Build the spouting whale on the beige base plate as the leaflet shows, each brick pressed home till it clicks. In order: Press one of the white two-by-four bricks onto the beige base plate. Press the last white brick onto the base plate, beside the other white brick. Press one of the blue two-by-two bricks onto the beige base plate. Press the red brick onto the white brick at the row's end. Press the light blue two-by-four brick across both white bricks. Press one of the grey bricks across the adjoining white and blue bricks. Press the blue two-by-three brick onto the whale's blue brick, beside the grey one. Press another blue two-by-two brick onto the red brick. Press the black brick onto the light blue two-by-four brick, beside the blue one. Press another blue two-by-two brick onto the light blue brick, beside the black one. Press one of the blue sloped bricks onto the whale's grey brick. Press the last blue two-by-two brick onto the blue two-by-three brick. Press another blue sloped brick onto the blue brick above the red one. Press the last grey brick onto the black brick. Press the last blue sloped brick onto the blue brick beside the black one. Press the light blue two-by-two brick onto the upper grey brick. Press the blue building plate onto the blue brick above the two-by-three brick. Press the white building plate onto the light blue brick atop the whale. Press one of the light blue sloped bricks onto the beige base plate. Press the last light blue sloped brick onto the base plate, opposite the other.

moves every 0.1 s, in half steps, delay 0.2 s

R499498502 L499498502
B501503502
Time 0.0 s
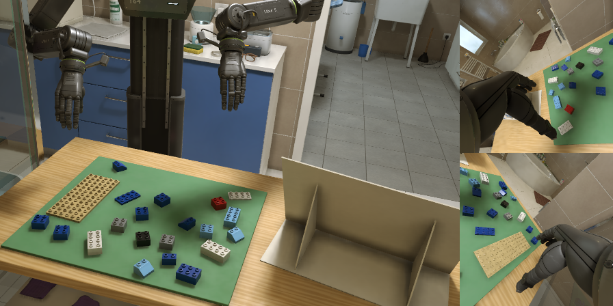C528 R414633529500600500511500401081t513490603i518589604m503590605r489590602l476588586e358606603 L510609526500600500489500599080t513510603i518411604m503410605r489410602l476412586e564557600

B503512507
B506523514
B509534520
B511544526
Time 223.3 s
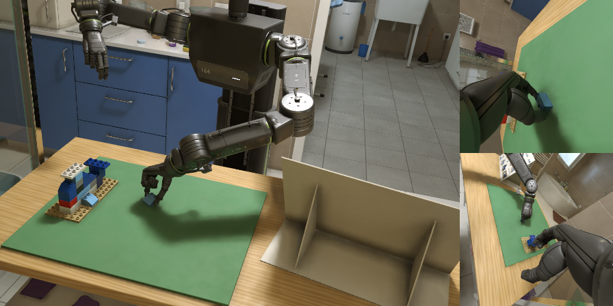C528 R418618579500600500542500409054t513506604i520572606m506572605r492534555l482533550e392592670 L466678511471592472570500429016t513482604i512443605m506462553r491465547l482465543e559619534

Rt500486499i494513498m500471467
Rm502483468
hold
hold
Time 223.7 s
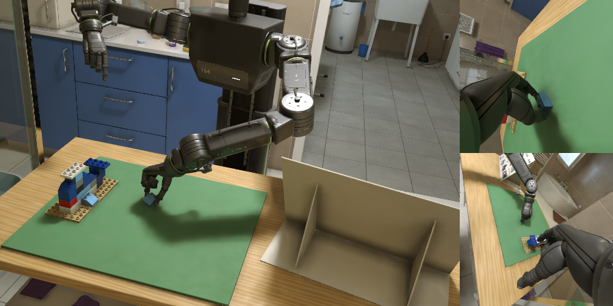C528 R418618579500600500542500409059t512492604i514587604m505539576r492534555l482533550e392592670 L466678511471592472570500429016t513482604i512443605m506462553r491465547l482465543e559619534

Rt500499500m500500497
Rt500502501i500493502 Lt501487497i502512497r500499500
Rt500507501i500487501 L502498501t500496499i500504499
Rt500512501i500485501 Lt500501500i500499500r500501500
Rt500513500i500494500 L502496501t500501500i500499500r500501500
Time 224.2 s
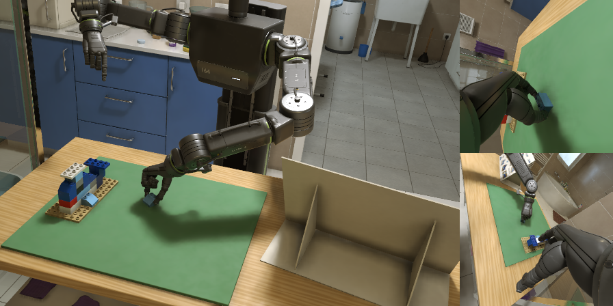C528 R418618579500600500542500409060t512490603i513587604m505537563r492534555l482533550e392592670 L466678511471592472570500429016t513482604i512443605m506462553r491465547l482465543e559619534

Rt500509500i500496500 Lt500502500i500498500
Rt500506501i500491500m500500499 Lt500502500i500498500
R505498498t500502500i500498500m500499500 L502492501t500505500i500494500m500500501r500500501l500500501
R515496483501498498500t500509500i500494500 L504468502500498500500t500510500i500489500m500501505r500502502l500501503
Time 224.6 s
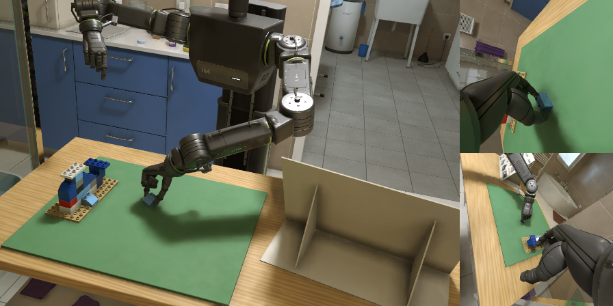C528 R418618579500600500542500409040t513503605i513575605m505537562r492534555l482533550e392592670 L466678511471592472570500429019t513483604i512441605m506462553r491466547l482465543e559618534

R529498463502494496500t500500499i500504500m500500501 L506440501501496498500i500490500m500500505r500501505l500501502e511462492
R547518436503490495500i500503500 L522410500505488494500m500500505r500500504l501501504e526440488
R562542417503488495500 L540392500511478492500t500502500m500500505r500500503e546424489
R571562406503488495500t500498500 L564386501514472489500r500500502l500501503
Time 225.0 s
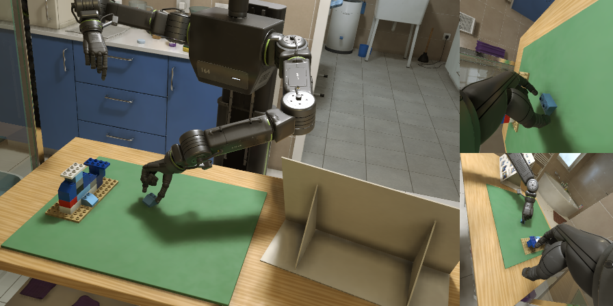C528 R419618577501600500543500410029t513511605i513568606m505536562r492534555l482533550e391591667 L467674511472592472571500429032t512492604i512431605m506463557r492467550l482466545e560616533

R576572402504488493500 L584390502517468488500r500500502
R577576400502486492500e513512379 L597396502518468487500i500499500m500500501
R578578398502486492500 L606404502520468487500r500500501l500500501
R576578397502486492500 L612408500519468489500r500500501
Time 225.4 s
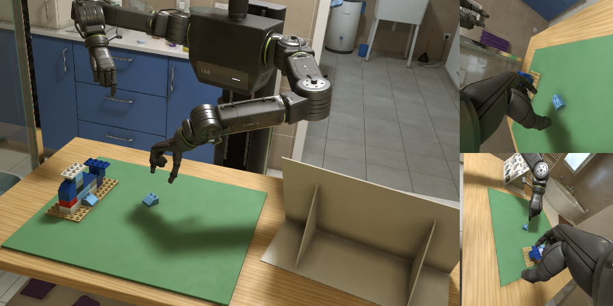C528 R429626563504600503549501413036t513506604i513572605m505537563r492534555l482533550e391590651 L475657510480594474580500439035t512494604i512428605m506463561r492467554l482467549e569604532

R575580399504486493500 L615412502521466490500
R575580399503486495500 L616414500521466490500
R575580399503486495500e559542377 L616414500521466490500
R575578399501486494500e569544380 L616414500521468490500
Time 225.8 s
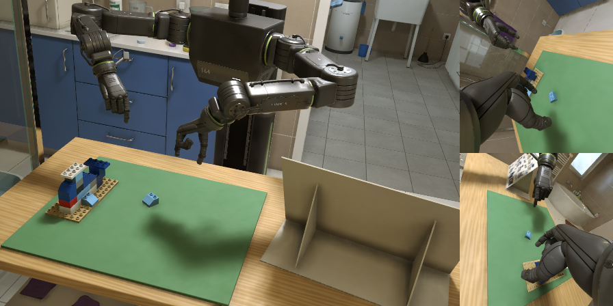C528 R440638546508599507556501417036t513506604i513572605m505537563r492534555l482533550e395594631 L492643510490598481589500455036t512494604i512428605m506463562r492467555l482467550e584596535

R575578399502488492500 L615416502521468493500e573476541
R575578399502488492500 L608424503521470495500e568476543
R574578401503488495500 L597430502518472496500e554482536
R568578409503488495500 L578444501515478496500e541490529
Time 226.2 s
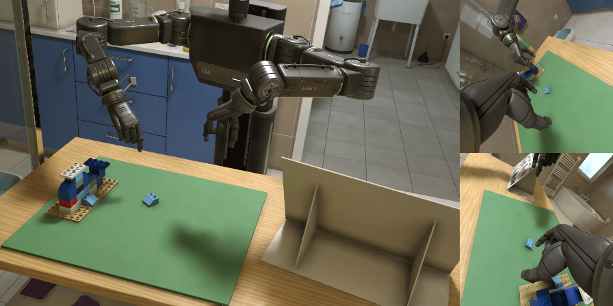C528 R451650532511599510562501421036t513506604i513572605m505537563r492534555l482533550e405600612 L508631510496599489595500469036t512494604i512428605m506463562r492467555l482467550e598592542

R560574420502488496500 L557456502511484496500
R545566442500492496500 L535474502508490497500
R529554465499494497500
R514536485 L507492504
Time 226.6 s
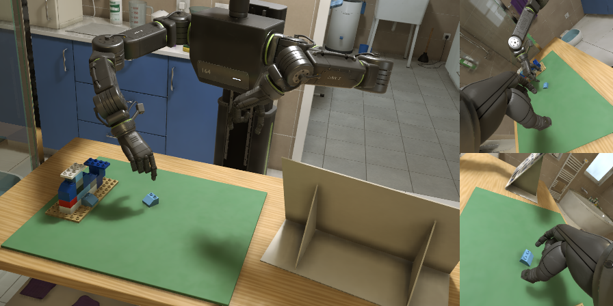C528 R463663515514598514568501427036t513506604i513572605m505537563r492534555l482533550e422609596 L524620510499600498599501485036t512494604i512428605m506463562r492467555l482467550e607590547

hold
hold
R499500502500500500500
hold
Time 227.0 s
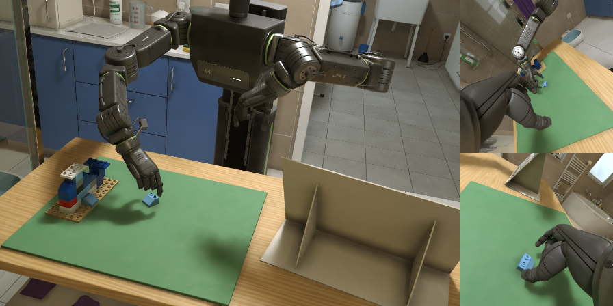C528 R467670510515598515570500429036t513506604i513572605m505537563r492534555l482533550e431615591 L526618510500600500599500487036t512494604i512428605m506463562r492467555l482467550e607590548

hold
hold
hold
hold
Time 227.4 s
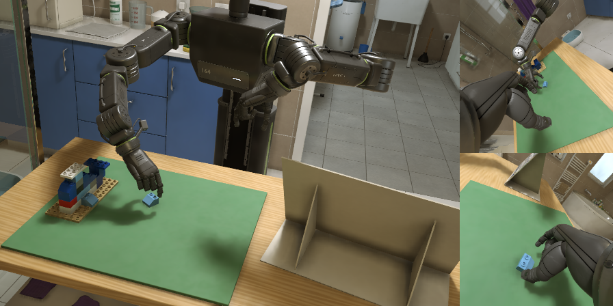C528 R467671510515598515570500429036t513506604i513572605m505537563r492534555l482533550e432615590 L527618510500600500599500487036t512494604i512428605m506463562r492467555l482467550e608590548

L498500504
R498496504 L497500505
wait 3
R497510505t500503500i500498500
R496522507t500506500i500496500
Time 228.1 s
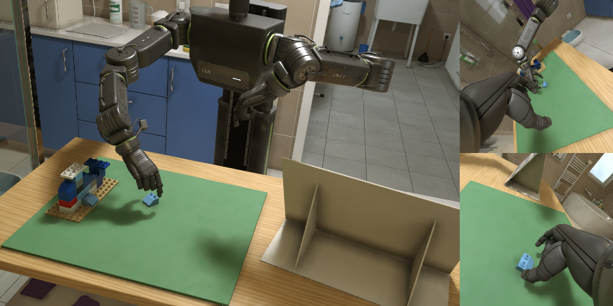C528 R466670510515598515570500429036t513506604i513572605m505537563r492534555l482533550e432615591 L526618511500600500599500487036t512494604i512428605m506463562r492467555l482467550e607590548

R496536507i500496500
R499544506t500505500i500495500
R500536504t500504500i500495500
R500522504t500504500i500495500
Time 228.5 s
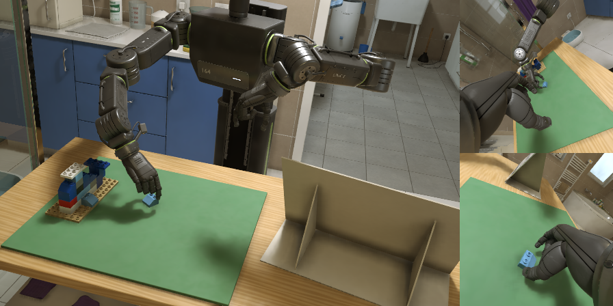C528 R466673510515598515570500429030t513511604i513569605m505537563r492534555l482533550e432616591 L526618511500600500599500487036t512494604i512428605m506463562r492467555l482467550e608590548

Rt500504500i500495500
Rt500504500i500495500
Rt500504500i500494500
Rt500504500i500494500
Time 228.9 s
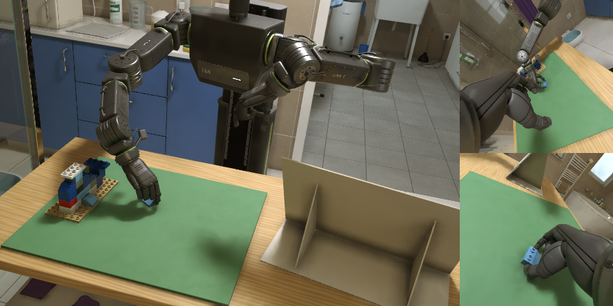C528 R466678510515598515570500429021t513516604i513562606m505537563r492534555l482533550e434619591 L526618511500600500599500487036t512494604i512428605m506463562r492467555l482467550e608590548

Rt500501500i500499500
Rt500505499i501493498m500500499
R498496504t501512497i502487496m500500497r500500498l500500498
R498488504t501517496i502483495
R496466503500506500500m500500497r500500497
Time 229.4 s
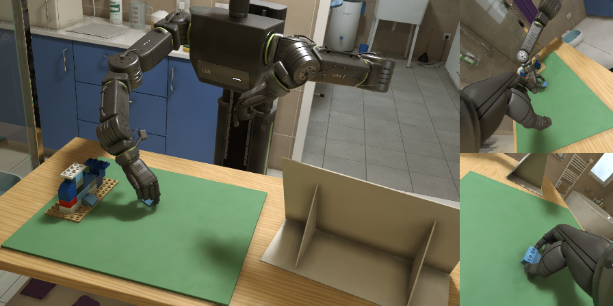C528 R466678510515598515570500429018t513518605i513560606m505537563r492534555l482533550e434619591 L526618511500600500599500487036t512494604i512428605m506463562r492467555l482467550e608590548

R487440503500514500500t501517496m500500497l500500498
R465416503500526500500r500500498
R439400501500536500500m500500497r500500498l501500498
R415398500498544499500e431434530
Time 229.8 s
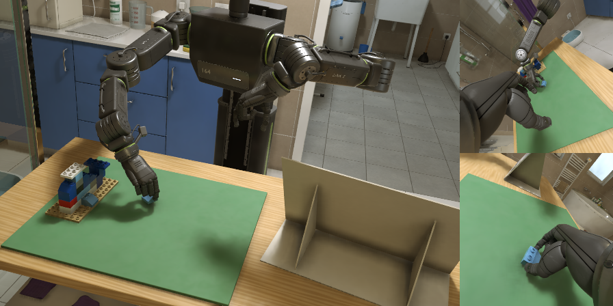C528 R465674510515598514568500427016t513519604i513558605m505537559r492534552l482533547e431617591 L526618510500600500599500487036t512494604i512428605m506463562r492467555l482467550e607590548

R400400499498548499500m500500497r500500498l500501498
R389406498500548500500
R385412498501548498500m500500498r500500498l500500498
R380418498501548498500
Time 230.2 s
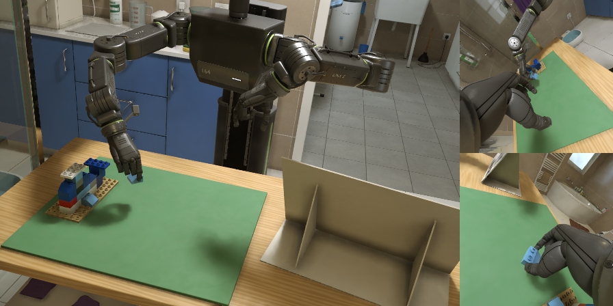C528 R456661509517598511553500415016t513519604i513558605m505537556r492534551l483533546e420607597 L526618511500600500599500487036t512494604i512428605m506463562r492467555l482467550e607590548

R377424497500550500500m500501498r499501498l500501499
R370440496500550500500
R369464497500550500500e484476519
R378508497500550500500e489496513
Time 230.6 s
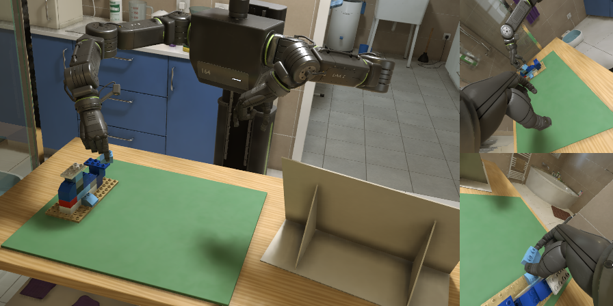C528 R435646508520598505526500403016t513519604i513558605m505537553r492534548l482534543e413599602 L526618511500600500599500487036t512494604i512428605m506463562r492467555l482467550e607590548

R394554498499550502500e492516507 L499498502
R424596500499550502500r500501499e496532503
R453622501499548502500
R474628503499538502500
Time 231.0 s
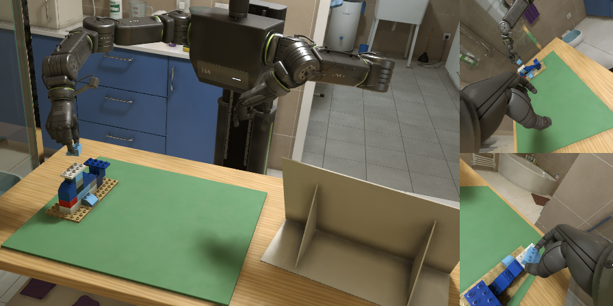C528 R416644507521598500498500400017t513519604i513558605m505538552r491535548l482535543e411597605 L526618511500600500599500487036t512494604i512428605m506463562r492467555l482467550e608590548

R489624504499526502500
R498604504
R503582504
R501552503
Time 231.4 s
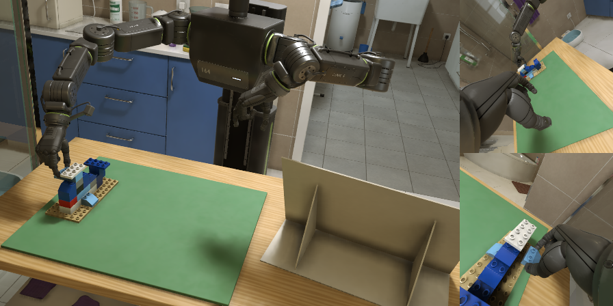C528 R409663507520598496476501403017t513519604i513558605m505538552r491535547l482535543e411604605 L526618510500600500599500487036t512494604i512428605m506463562r492467555l482467550e608590548

hold
hold
hold
R500500504
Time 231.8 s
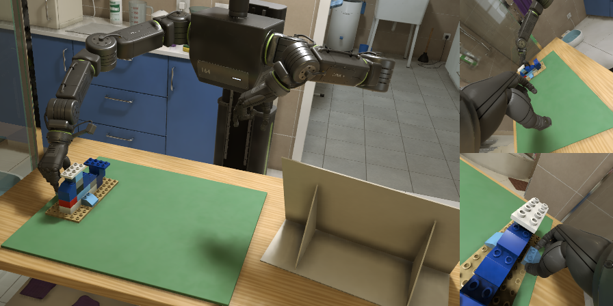C528 R409674507520598495474500404017t513519604i513558605m505538552r491536547l482535543e413610604 L526618510500600500599500487036t512494604i512428605m506463562r492467555l482467550e608590548

hold
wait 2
R508498502501502498500
R513498500
R516498499503502499500
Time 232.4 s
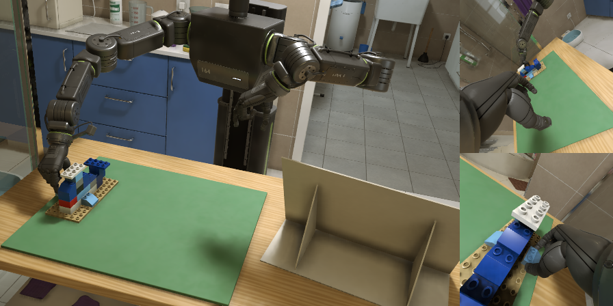C528 R409675507520598495474500404017t513519604i513558605m505538552r491536547l482535543e413611604 L526618510500600500599500487036t512494604i512428605m506463562r492467555l482467550e608590548

R516500499503500499500
R512502499
R508504502
R504506502
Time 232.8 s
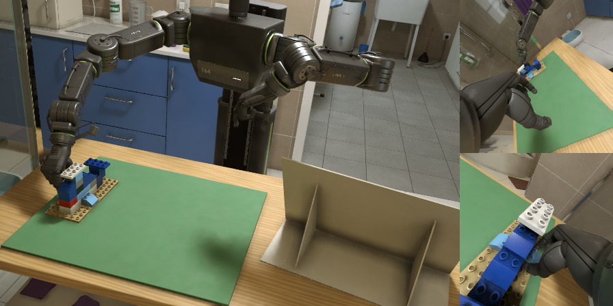C528 R412675506520598496473502404017t513519604i513558605m505538552r491536547l482535543e414610603 L526618510500600500599500487036t512494604i512428605m506463562r492467555l482467550e608590548

R503508504
R501512503
R500516504
R500522504
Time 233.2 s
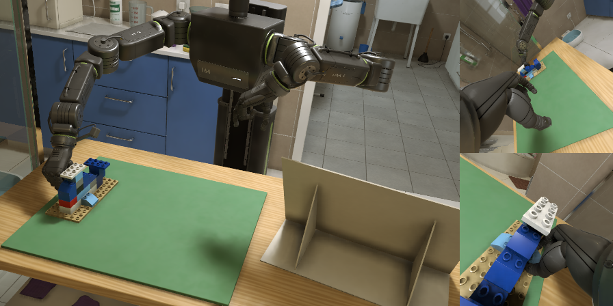C528 R412676506521598496473502404017t513519604i513558605m505538552r491536547l482535543e415611602 L526618510500600500599500487036t512494604i512428605m506463562r492467555l482467550e608590548

R500526504
R500526504
R500518504
R500508504
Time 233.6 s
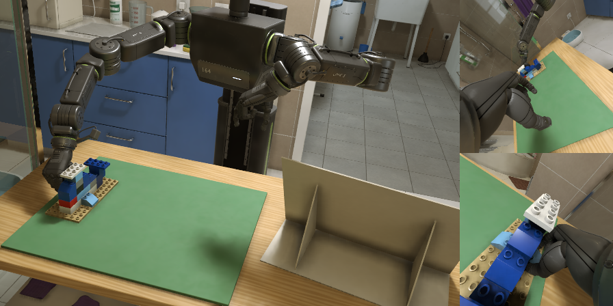C528 R412677506521598496473501404016t513519604i513558605m505538552r491536547l482535543e416613602 L527618511500600500599500487036t512494604i512428605m506463562r492467555l482467550e607590548

R500498504
Re498490499
R500498504
hold
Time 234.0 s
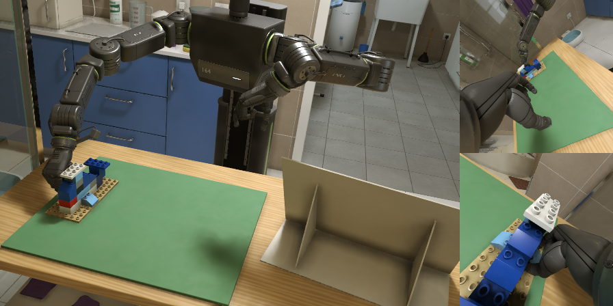C528 R412677506521598496473502404016t513519604i513557605m505538552r491536547l482535543e416613602 L526618510500600500599500487036t512494604i512428605m506463562r492467555l482467550e607590548

hold
hold
hold
R500498504t503527491i504476492m500500501r500501500
Rt505537483i506466484
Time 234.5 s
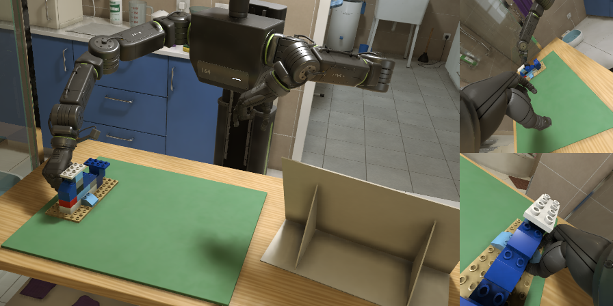C528 R412677506521598496473502404017t513519604i513558605m505538552r491536547l482535543e415611602 L526618510500600500599500487036t512494604i512428605m506463562r492467555l482467550e607590548

R501502503t505538482i506465482
R503510504i505464482
R501518503
R501526503m500500499
R501526503
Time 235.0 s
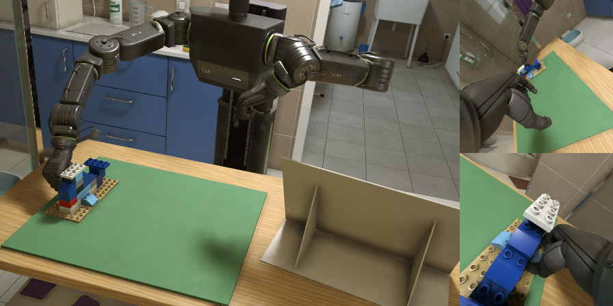C528 R412677506521598496473502404015t513520604i513557605m505538553r491536547l482535543e415611602 L526618511500600500599500487036t512494604i512428605m506463562r492467555l482467550e607590548

R501522503
R501510503i507463481
R501500503
R501496503
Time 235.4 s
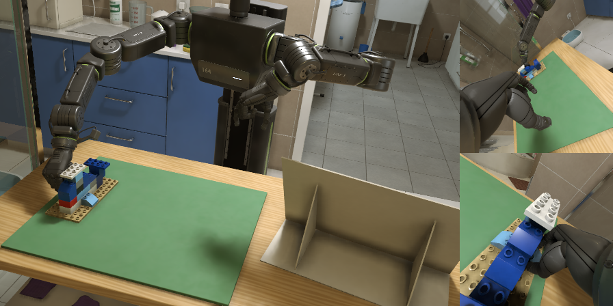C528 R412678506521598495473501404015t513520604i513558605m505538552r491536547l482535543e416613601 L527618511500600500599500487036t512494604i512428605m506463562r492467555l482467550e607590548

hold
hold
hold
hold
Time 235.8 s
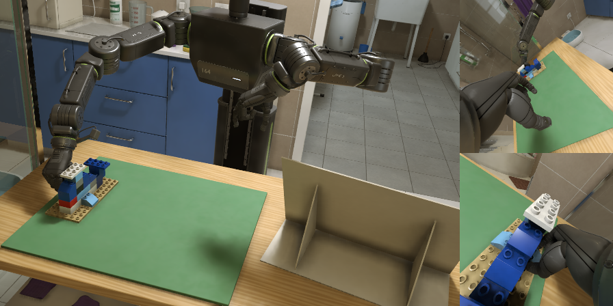C528 R412677506521598496473502404015t513520604i513557605m505538552r491536547l482535543e415612602 L526618510500600500599500487036t512494604i512428605m506463562r492467555l482467550e607590548

R501498503t502520494i503480493
Rt501500500i500499500
R501496503t500499500i500501500
Rt500499500i500502500
Rt500499500i500502500
R500496504t500498500i500502500
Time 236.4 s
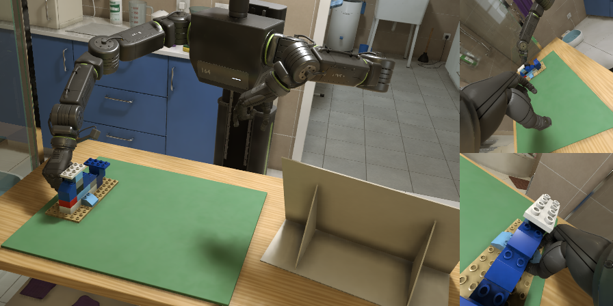C528 R412677506521598496473502404018t512518604i512559605m505538552r491536547l482535543e415611602 L526618510500600500599500487036t512494604i512428605m506463562r492467555l482467550e607590548

Rt500492500i500508500m500499504r500498502l500500501
Rt500488500i500513500m500498506r500499503l501498503
Rt500491500i500509500m500499507r500498505l500498504
R501492503m500500505r500499504l500499502
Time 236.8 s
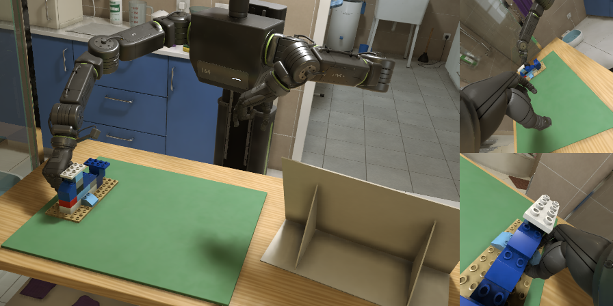C528 R412677506521598496473502404023t512515604i512563605m505537553r492536548l482535543e415611602 L526618510500600500599500487036t512494604i512428605m506463562r492467555l482467550e607590548

R501460503m500501504l500500501
R501422503r500500502l500500501
R500388504
R500370504m500500501r500500502l500500501e482428509
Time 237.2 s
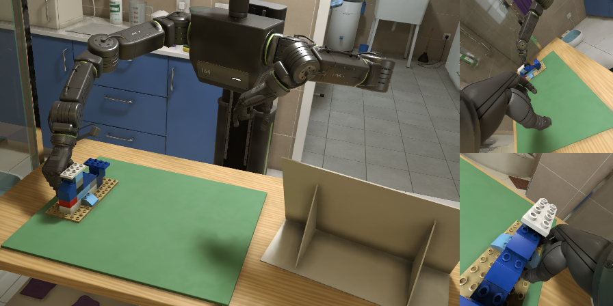C528 R412675506521598496473502404036t512506604i512572605m505536561r492534552l482533547e415610602 L526618510500600500599500487036t512494604i512428605m506463562r492467555l482467550e607590548

R500360504r500500502l500500501e488422510
R499362506l501500501
R493380519l501500501
R487408531l500500501
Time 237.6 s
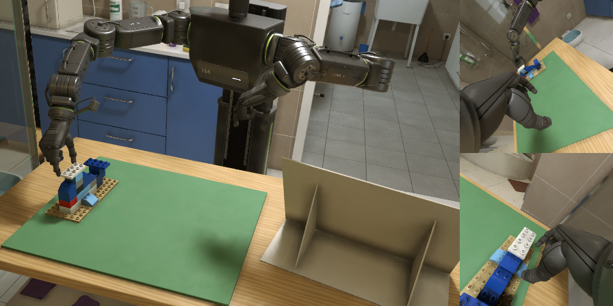C528 R412654506520598496473501404036t512506604i512572605m505537562r492534555l482533548e411599604 L526618510500600500599500487036t512494604i512428605m506463562r492467555l482467550e607590548

R481448538l500500501
R481482538
R487500527
R492504516
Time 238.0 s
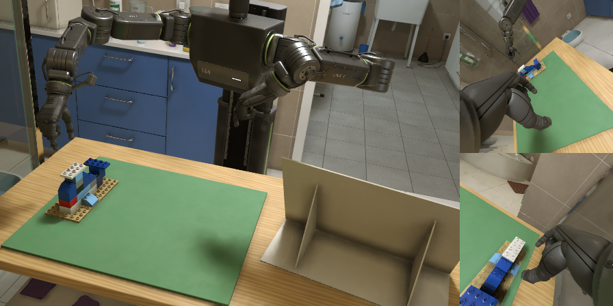C528 R410640510520598496473502404036t512506604i512572605m505537562r492534555l482533549e408591609 L526618510500600500599500487036t512494604i512428605m506463562r492467555l482467550e607590548

hold
hold
hold
hold
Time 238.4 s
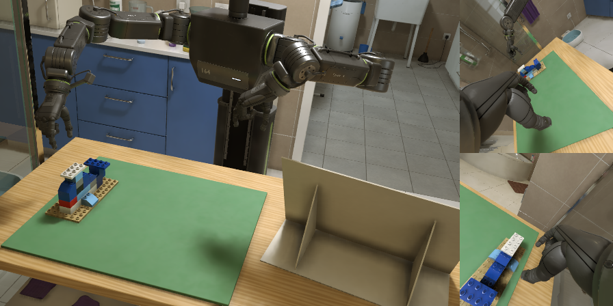C528 R409641512521598496473502404036t512506604i512572605m505537562r492534555l482533550e406591612 L526618510500600500599500487036t512494604i512428605m506463562r492467555l482467550e607590548

hold
hold
hold
hold
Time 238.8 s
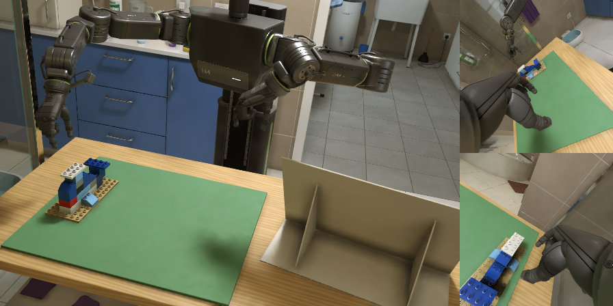C528 R409641512521598496473502404036t512506604i512572605m505537562r492534555l482533550e406591612 L526618510500600500599500487036t512494604i512428605m506463562r492467555l482467550e607590548

hold
hold
hold
hold
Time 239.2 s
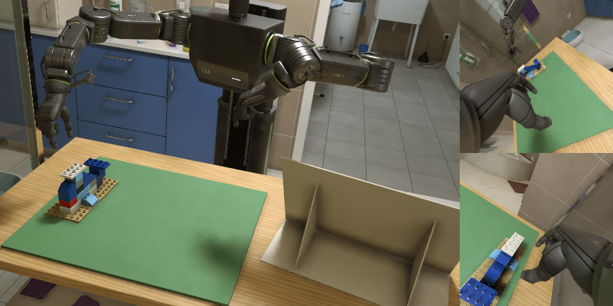C528 R409641512521598496473502404036t512506604i512572605m505537562r492534555l482533550e406591612 L526618510500600500599500487036t512494604i512428605m506463562r492467555l482467550e607590548

done
